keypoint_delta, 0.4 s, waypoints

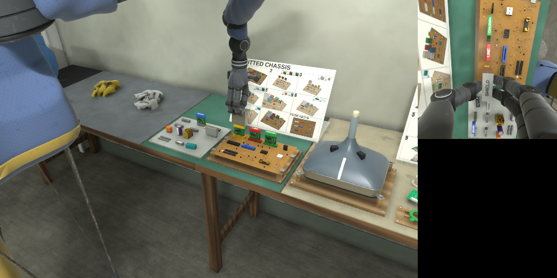R 85 600 1170, -2 100 -2, -54 -3 -84, 16, tips 0 -20 176, 15 18 178, -15 19 178. Base. Camera 1520, -3 53 85, 100 6 0

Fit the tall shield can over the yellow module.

R499524502491499487506500512t500518492i500484494m500485494 B500500500
